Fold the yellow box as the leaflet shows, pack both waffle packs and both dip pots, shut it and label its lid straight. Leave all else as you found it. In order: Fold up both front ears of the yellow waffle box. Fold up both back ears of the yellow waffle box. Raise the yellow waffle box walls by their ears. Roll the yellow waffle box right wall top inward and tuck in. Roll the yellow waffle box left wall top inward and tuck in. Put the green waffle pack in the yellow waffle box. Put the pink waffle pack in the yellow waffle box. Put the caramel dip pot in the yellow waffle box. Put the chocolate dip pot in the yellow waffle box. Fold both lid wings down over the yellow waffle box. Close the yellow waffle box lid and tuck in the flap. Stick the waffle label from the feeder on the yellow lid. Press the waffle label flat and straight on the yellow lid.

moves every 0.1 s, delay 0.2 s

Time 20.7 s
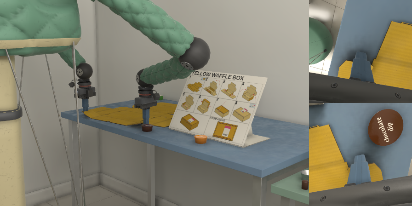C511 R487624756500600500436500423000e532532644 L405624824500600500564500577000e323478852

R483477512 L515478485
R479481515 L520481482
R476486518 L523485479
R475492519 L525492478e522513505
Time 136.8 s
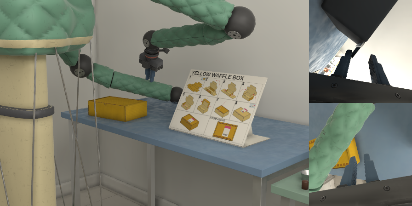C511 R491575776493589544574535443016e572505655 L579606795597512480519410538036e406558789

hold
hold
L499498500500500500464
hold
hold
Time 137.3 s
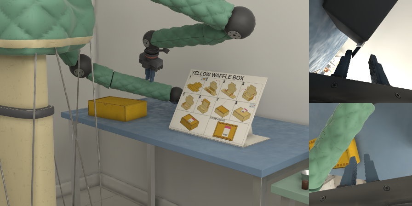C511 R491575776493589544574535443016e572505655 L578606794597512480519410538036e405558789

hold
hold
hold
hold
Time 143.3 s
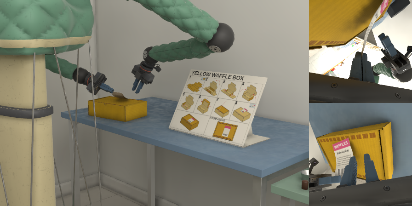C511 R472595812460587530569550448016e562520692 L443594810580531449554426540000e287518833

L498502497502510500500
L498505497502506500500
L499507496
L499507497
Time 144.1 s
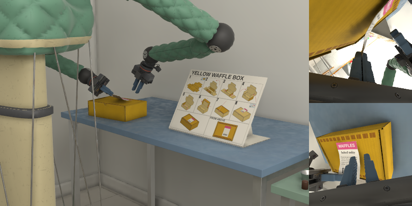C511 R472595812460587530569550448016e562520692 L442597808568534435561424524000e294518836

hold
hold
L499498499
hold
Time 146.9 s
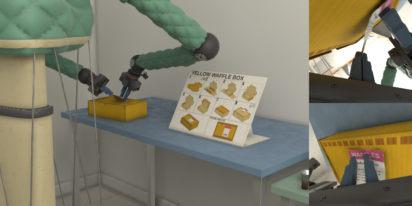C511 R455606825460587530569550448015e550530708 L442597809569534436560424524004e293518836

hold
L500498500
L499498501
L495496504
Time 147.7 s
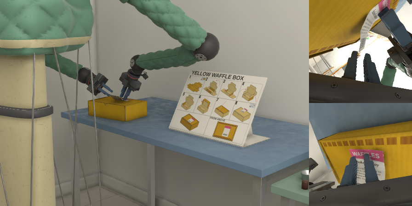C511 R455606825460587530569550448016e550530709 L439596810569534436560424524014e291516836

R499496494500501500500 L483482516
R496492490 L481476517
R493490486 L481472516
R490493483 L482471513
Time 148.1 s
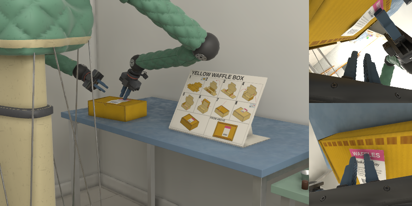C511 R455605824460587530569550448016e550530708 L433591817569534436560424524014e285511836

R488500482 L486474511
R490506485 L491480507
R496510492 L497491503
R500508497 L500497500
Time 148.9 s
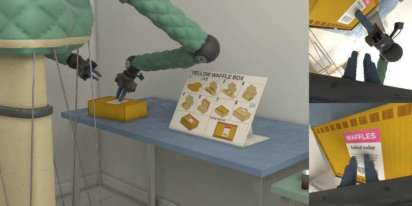C511 R450606817460587530569550447016e550532704 L425578825569534436560424524014e277502836

R489492484
R488499483
R490504486
R494507491
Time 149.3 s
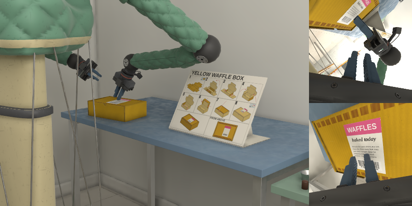C511 R447603813460587530569550447016e550532702 L425578825569534436560424524014e277502836

R498508495
R500505499
R500500499
R500493499
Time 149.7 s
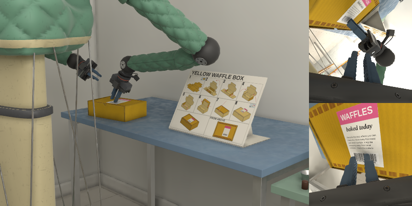C511 R444606809460587530569550447016e549535701 L425578825569534436560424524014e277502836

R500482499
R501478499
hold
R500495498
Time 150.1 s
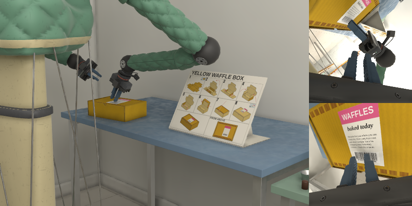C511 R444603809460587530569550447016e550534701 L425578825569534436560424524014e277502836

hold
hold
hold
R501497497500500500524 L498498499500500500526
R502493495 L493496500
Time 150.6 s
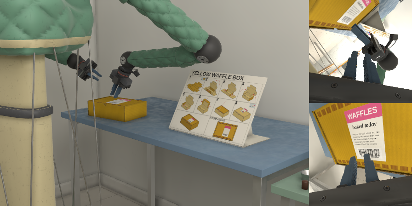C511 R444600809460587530569550447016e551532701 L425578825569534436560424524014e277502836

R505483488 L482491502
R509473481 L471486504
R513462472 L461481506
R515454467 L456479507
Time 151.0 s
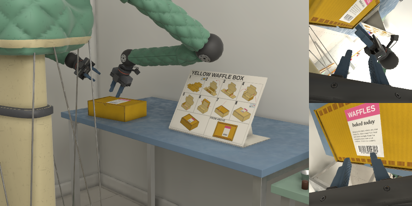C511 R446596806460587530569550447040e552531700 L420576826569534436560424524040e274500835

R516452466 L460480506
R516453467 L468484505
R513461472500500500500 L482491503
R511470480 L494496501
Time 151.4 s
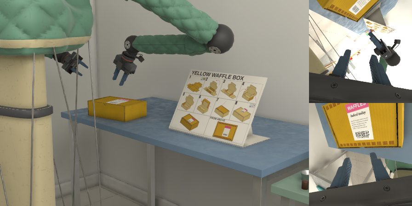C511 R452578793461587530569550447040e561522689 L403569828569534436560424524040e261490829

R506482488
hold
L500499499
hold
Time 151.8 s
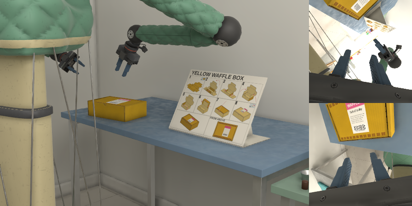C511 R455568787461587530569550447040e567514682 L400568829569534436560424524040e258487827

R500499498
hold
R502499497 L501498497
hold
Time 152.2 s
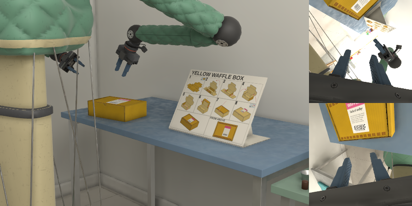C511 R455568787461587530569550447040e567514682 L400568829569534436560424524040e258487827

hold
hold
hold
hold
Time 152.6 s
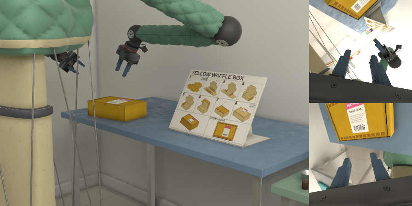C511 R455568786461587530569550447040e567514681 L400568829569534436560424524040e258487827

hold
hold
hold
hold
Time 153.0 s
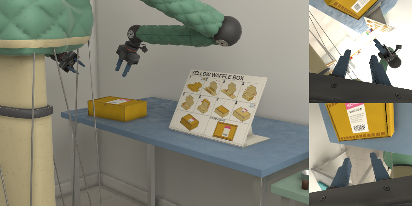C511 R455568786461587530569550447040e567514681 L400568829569534436560424524040e258487827

hold
hold
hold
hold
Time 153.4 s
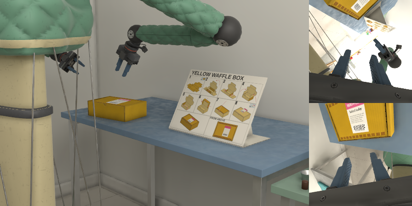C511 R455568786461587530569550447040e567514681 L400568829569534436560424524040e258487827

done
